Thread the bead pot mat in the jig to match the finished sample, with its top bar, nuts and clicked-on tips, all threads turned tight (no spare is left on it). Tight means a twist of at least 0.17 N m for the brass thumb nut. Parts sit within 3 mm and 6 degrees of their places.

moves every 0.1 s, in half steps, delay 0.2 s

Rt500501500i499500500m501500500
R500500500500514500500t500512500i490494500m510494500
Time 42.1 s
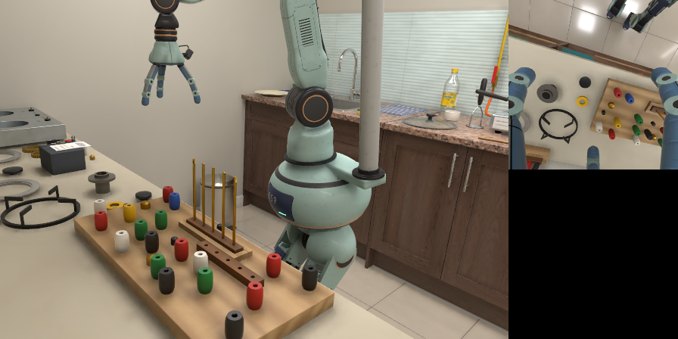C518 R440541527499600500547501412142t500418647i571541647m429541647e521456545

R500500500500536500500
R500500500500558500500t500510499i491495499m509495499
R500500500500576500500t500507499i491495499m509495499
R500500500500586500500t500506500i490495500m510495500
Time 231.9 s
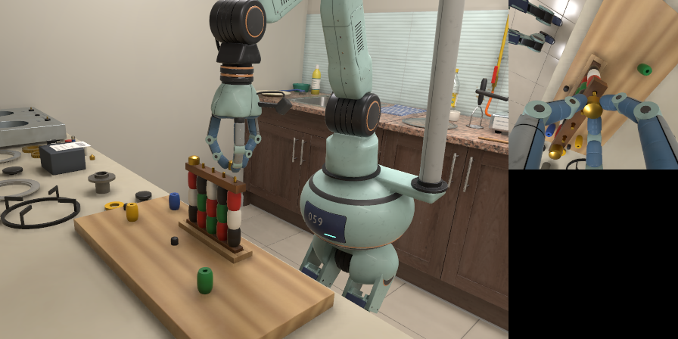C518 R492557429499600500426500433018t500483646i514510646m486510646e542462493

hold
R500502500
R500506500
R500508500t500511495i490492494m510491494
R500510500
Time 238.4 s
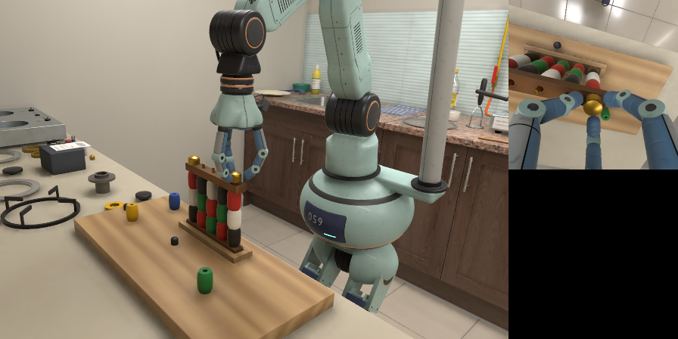C518 R492560429500600500552500414029t500477646i520511646m480512647e541463491

R500500500499398502500
R500500500499396502500
R500500500500398500500
R500500500500396500500
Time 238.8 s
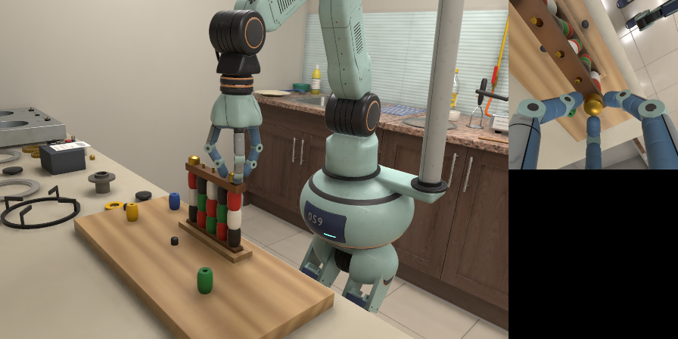C518 R492560429500600500597500475029t500477646i520511646m480512647e541463491

R500500500500396500500
R500500500500404500500
R500500500500442500500
hold
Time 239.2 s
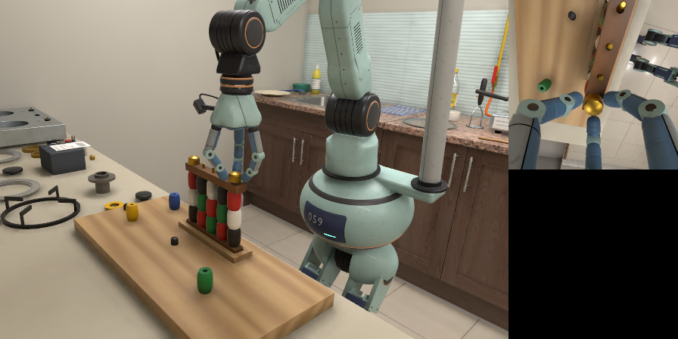C518 R492560429500600500586500550029t500477646i520511646m480512647e541463491

hold
R500500500500500500500
hold
Rt500505500i496498500m504497500
R500500500500502500500
R500500500500506500500t500505500i496498500m505497500
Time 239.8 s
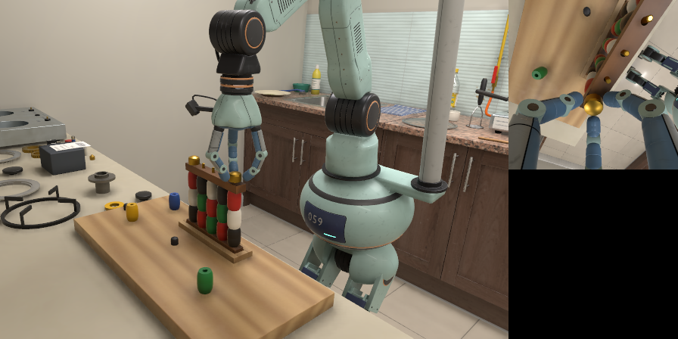C518 R492560429500600500576500565029t500477646i520511646m481512647e540463491

R500500500500512500500t500501500i498499500m505497500
R500502500500524500500t500503499i496498498m504498498
R500502500500558500500t500508496i490494495m509494494
R500502500500590500500t500510495i487494493m511493493
